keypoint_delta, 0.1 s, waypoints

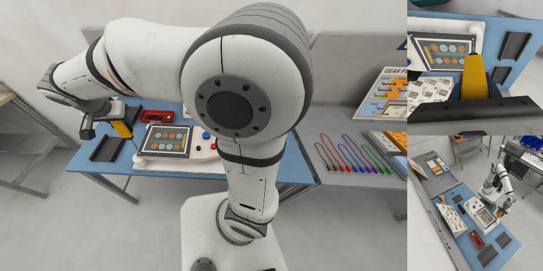R -303 363 358, -5 91 41, -100 -1 -9, 42. Base. Head -8 51. Camera 641, 0 78 63, 100 0 0

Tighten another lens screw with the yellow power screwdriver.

R499492517494499499513500503 B501500500 E503499
